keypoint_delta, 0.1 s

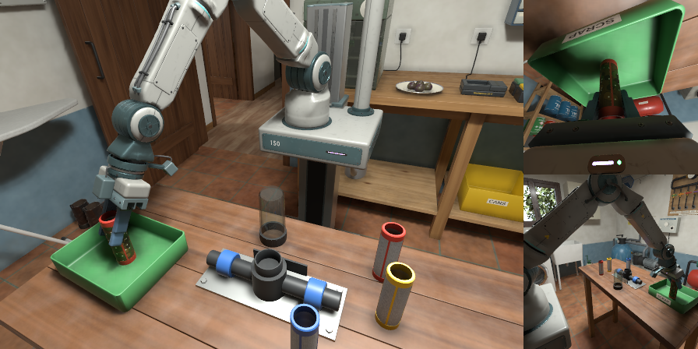R -310 376 416, -34 86 -39, 75 0 -66, 36. Base. Camera 457, -3 53 85, 100 5 0

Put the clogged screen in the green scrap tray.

R500503500504500497496500503
